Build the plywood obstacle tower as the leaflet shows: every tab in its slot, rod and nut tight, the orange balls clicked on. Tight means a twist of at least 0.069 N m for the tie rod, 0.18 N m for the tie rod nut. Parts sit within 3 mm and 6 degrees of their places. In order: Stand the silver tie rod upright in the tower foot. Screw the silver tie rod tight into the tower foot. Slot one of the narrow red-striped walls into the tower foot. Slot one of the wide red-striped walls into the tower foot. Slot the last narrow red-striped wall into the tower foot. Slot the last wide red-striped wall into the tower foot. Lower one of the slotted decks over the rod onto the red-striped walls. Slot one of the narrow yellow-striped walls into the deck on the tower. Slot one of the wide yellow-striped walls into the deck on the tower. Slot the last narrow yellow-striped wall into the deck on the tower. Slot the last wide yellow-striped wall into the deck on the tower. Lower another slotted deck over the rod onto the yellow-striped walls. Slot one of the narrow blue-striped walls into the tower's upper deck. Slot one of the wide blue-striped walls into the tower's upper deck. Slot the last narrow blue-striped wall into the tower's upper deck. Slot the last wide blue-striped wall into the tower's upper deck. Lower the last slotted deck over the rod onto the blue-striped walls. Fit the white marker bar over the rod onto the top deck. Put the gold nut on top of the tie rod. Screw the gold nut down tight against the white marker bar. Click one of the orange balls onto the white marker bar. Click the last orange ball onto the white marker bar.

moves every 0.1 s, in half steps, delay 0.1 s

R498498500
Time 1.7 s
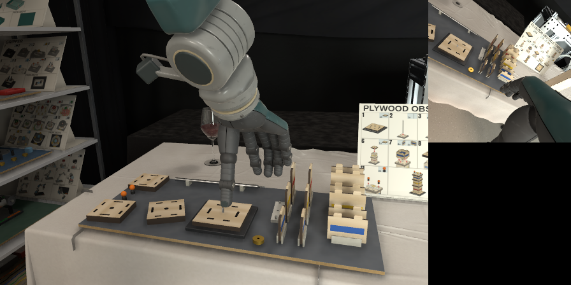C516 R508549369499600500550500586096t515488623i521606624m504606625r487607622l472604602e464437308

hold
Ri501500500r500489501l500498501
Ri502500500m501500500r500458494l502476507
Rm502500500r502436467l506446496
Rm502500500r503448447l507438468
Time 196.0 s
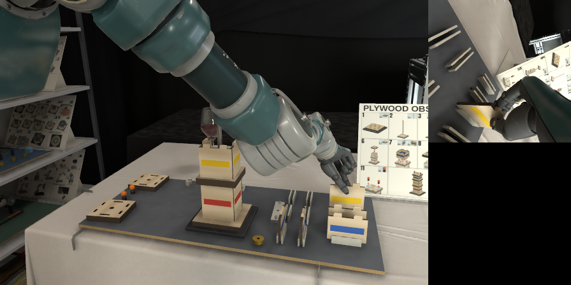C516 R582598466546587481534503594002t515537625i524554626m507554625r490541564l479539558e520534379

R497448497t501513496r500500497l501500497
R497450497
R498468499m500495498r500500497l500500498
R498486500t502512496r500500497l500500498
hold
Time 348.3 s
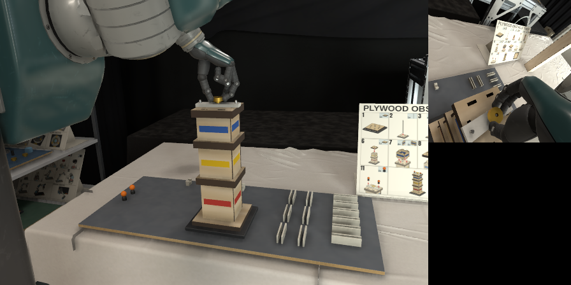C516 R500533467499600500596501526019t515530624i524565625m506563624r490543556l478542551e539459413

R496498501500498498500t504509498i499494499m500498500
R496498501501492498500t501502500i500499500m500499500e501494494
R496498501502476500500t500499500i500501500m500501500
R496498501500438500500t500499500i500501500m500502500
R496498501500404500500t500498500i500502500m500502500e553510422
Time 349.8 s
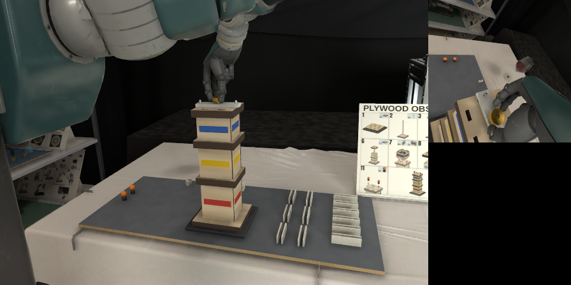C516 R500533467500600499458501591030t515524624i524570626m506569625r490541560l478539555e557469379

R498500499500418500500r500500502l500500504
R498500499500410500500r500500502
R498500499500402500500r500500502
R496500499500394500500
R496500499500390500500r500501501
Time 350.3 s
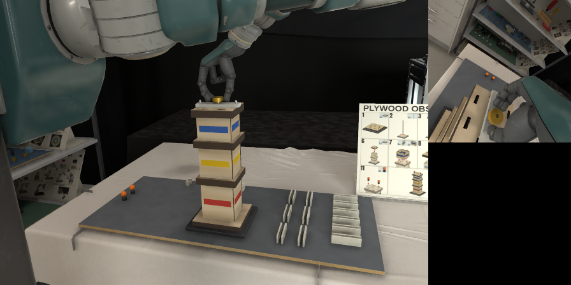C516 R501533467500600499404501528031t515524624i524570626m506569625r490539565l478539560e556480391

R496500499500388500500r500501501e464510593
R496500499500388500500
R498498499500388498500e451498590
R498500499500388498500
R498498499500388498500e447482572
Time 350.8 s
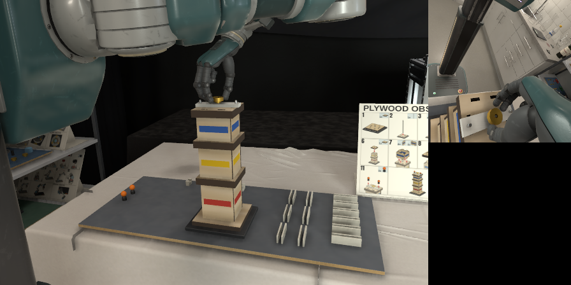C516 R500533467499600500418499442031t515524624i524570626m506569625r490540566l478539560e548481410

R498500499499388496500e445456562
R498498499501390496500e440420551
R498498499501420496500e454430531
R500496498499462496500
hold
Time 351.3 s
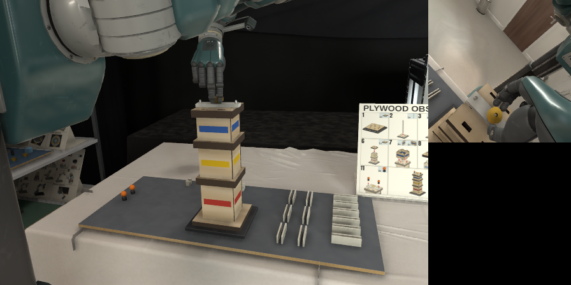C516 R500533467499600500497500400031t515524624i524570626m506569625r490540566l478539560e535469423

hold
hold
hold
R496500499502502500500t500504500i500495500m500497500
R498500499502506500500t500505500i500494500m500496500
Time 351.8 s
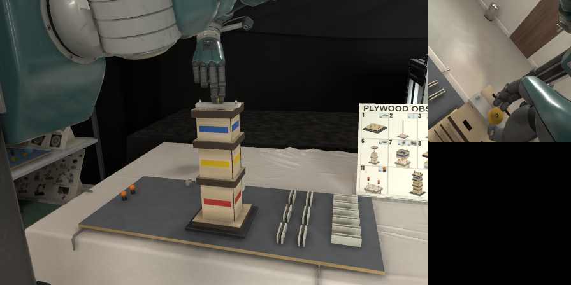C516 R500533467500600499501499400030t515524624i524570626m506569625r490540566l478539560e534468424

R500498498500510500500i500494500m500496500
R497498497500518500500t500504500i500494499m500496500
R498500499500530500500t501499500i500499499m500495500
R498500499500546500500t501501500i500498500m501500500e513502487
R498500499500570500500t501507498i499497499m500498499r500500499l501500499
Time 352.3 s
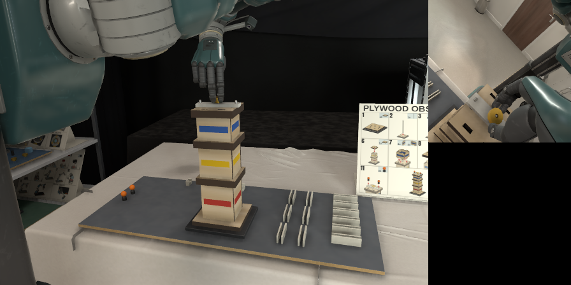C516 R501533467500600500487500401022t514527625i524564626m506565625r490540566l478539560e536469423

R498498499500592500500t501513497i499493499m500496498r500500497l501500497
R498500499500602500500t501513497i499492498m499494498e544506444
R498498499500606500500t503513496i499491497r500500497
R497498497502606500500r500500497l501500498e548496423
R497498497502606500500t504513496i498491497l501501498
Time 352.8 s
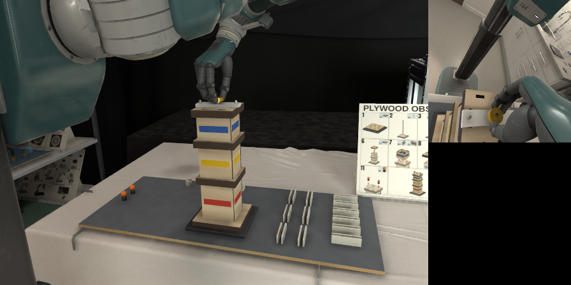C516 R501533467501600499420500439019t513529624i524564626m506563625r490540563l479539557e545470411

R497498497502606500500r500500497l501500498e540492415
R497498497502606500500r500500497l500500498
R497498497502606500500e531500413
R495498497502604500500t505513497r500501497l500500498
R495498497502592501500
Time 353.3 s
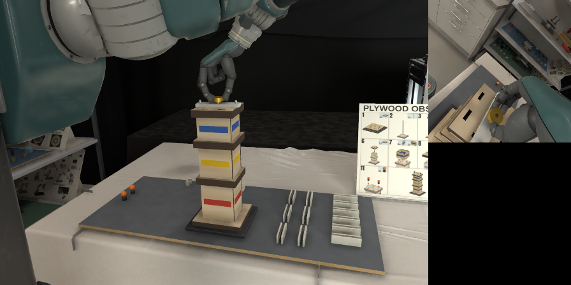C516 R501533467501600499405501530019t513529624i524564625m506563625r490540559l479540554e555468389

R495498497502580501500e498464457
R495498497502572500500r500501499l500501499
R493498497500568498500e489458486
R493498497500564498500e496484493
R495500495500564498500r499501499l500501499e504510499
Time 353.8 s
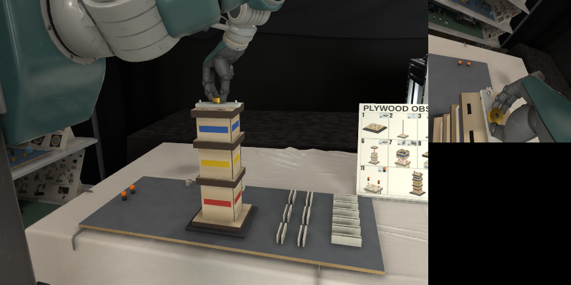C516 R501533467499600499449501586019t513529624i524564625m506563625r490541557l479540552e554460380

R495500495500570498500e509532510
R493500497501578498500e506540527
R494498499501588498500e497524548
R494498499500596498500
R494498499499602496500
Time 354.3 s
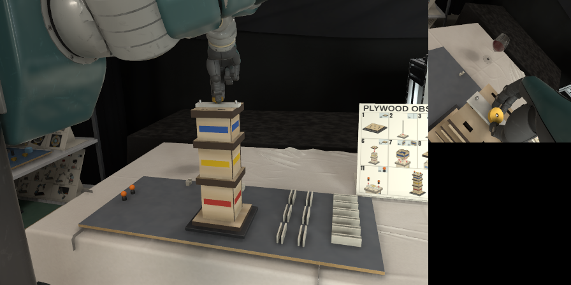C516 R501533467499600499514501599019t513530624i524564625m506563625r490542556l478541551e555465385

R494498499499606496500e450468600
R494498501499606496500
R494498501499606496500t506513496i498490497r500501500e438472593
R496498499499590496500e443478573
R496498499499550496500
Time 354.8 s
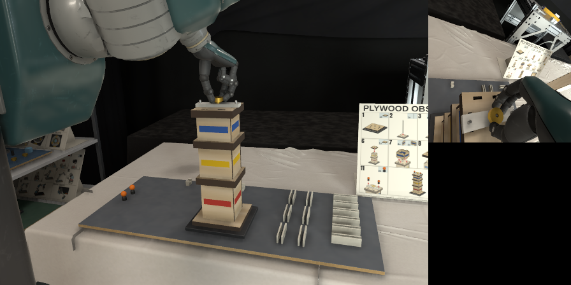C516 R501533467499600500588501548019t513529624i524564625m506563625r490542556l478541551e543459409

R496498499500516498500
hold
hold
R496498501500494498500t503508498i499494498m500498499
R496498501500482500500t500501500i500499500m500499500
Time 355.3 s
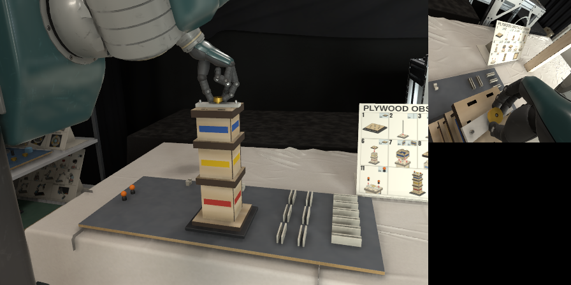C516 R501533467500600500596500527019t515529624i523564626m506563625r490543556l478541551e538457414

R496498501500446500500t500499500i500501500m500501500
R496498501500410500500t500498500i500501500m500502500e549508429
R496498499500392500500t500498500i500502500m500502500
R495498497502388500500t500498500i500503500m500502500e560528396
R497500497502392500500t500497500i500503500m500503500
